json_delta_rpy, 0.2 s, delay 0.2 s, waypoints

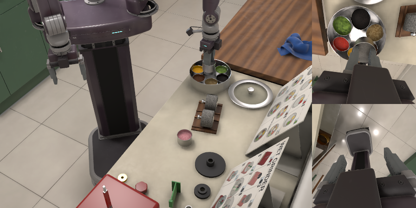R 327 -123 256, 0 0 -100, 0 -100 0, 94. L 190 441 128, 1 0 -100, 75 -66 1, 27. Camera 1374 62 1070, -72 8 -69, 17 98 -5

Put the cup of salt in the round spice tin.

{"right": {"position": {"x": 0.3, "y": -0.1, "z": 0.0}, "rotation": {"roll": 0.0, "pitch": 0.0, "yaw": -0.5}}, "left": {"position": {"x": -20.4, "y": 15.2, "z": -23.8}, "rotation": {"roll": 0.2, "pitch": 0.3, "yaw": 0.0}, "grip": 0.30}}
